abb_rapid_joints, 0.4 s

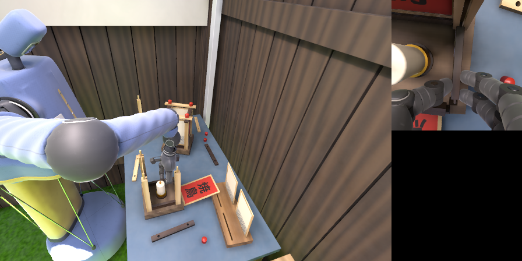R joints 113 31 -121 118 -66 17 64, 626 -134 841, -14 -1 -99, -32 95 4, 8, tips 0 -17 176, 15 13 178, -15 13 178. Torso joints 590. Base. Camera 735 -776 1626, 4 80 -60, 100 -1 5
MoveAbsJ [113.3,31.1,-121.4,118.0,-66.0,16.8,64.5], vmax, fine, tool0;
g_MoveTo 7.6;
Set_thumb [0.0,-16.8,176.4];
Set_index [15.2,13.5,178.2];
Set_middle [-15.2,13.0,178.0];
Set_torso [590.4];
Set_base [0.0,0.0,0.0];

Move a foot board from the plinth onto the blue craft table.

MoveAbsJ [113.1,29.0,-120.2,115.4,-66.5,18.3,64.4], vmax, fine, tool0;
g_MoveTo 0.0;
Set_thumb [0.0,-9.1,173.1];
Set_index [15.2,7.0,176.0];
Set_middle [-15.2,7.7,176.0];
